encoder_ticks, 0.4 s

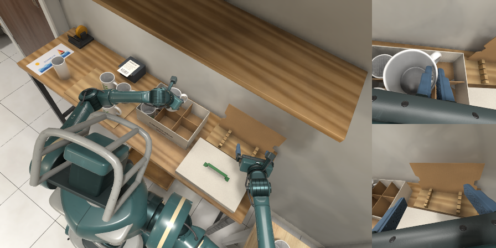R joints 78 103 -71 128 -102 34 21, 456 -376 298, 85 22 -47, 25 -97 0, 110. L joints 75 21 -67 100 -138 84 54, 573 17 231, 66 -18 -73, -27 -96 0, 11. Torso joints 383. Base. Camera -58 -225 1149, 49 14 -86, 45 -89 11
2931,3222,1239,3510,890,2432,2287,110,2897,2288,1287,3185,479,3006,2663,11,383,0,0,2048

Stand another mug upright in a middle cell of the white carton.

2931,3223,1240,3511,890,2431,2287,110,2910,2233,1278,3036,473,2940,2602,0,383,0,0,2048
